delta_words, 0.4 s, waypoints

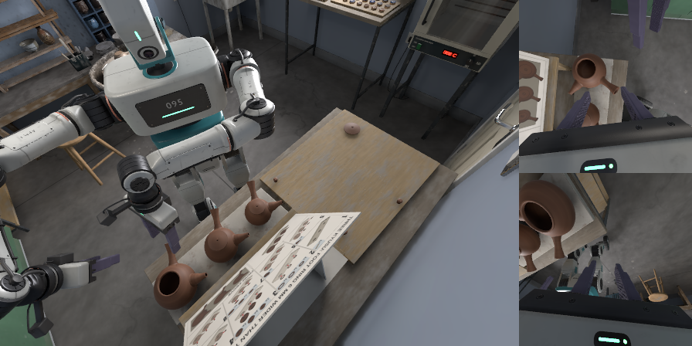R -487 639 147, -3 90 43, -100 1 -8, 45. L -319 623 194, -14 96 -23, -84 0 54, 73. Base. Camera 836, -7 84 54, 100 9 0

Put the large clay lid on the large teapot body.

L right 112 down 20 away 89 tipnear 1 cw 9 tipleft 2 open 15 B500500500
